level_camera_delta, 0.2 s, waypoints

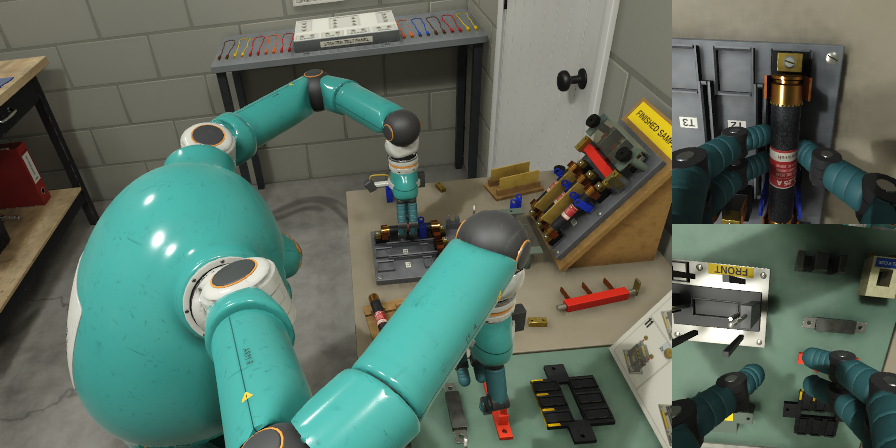R 119 599 441, -1 100 0, -17 0 98, 28, tips 0 -23 145, 12 22 147, -12 22 147. L 75 729 962, -1 100 -7, -2 7 100, 14, tips 0 16 145, 12 -15 146, -12 -15 146. Base. Camera 772, -6 59 81, 99 11 0

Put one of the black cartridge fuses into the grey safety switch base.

R500500500t500500500i500500500m500500500 L499502499500500497486t500492497i500507498m500506498 B500500500
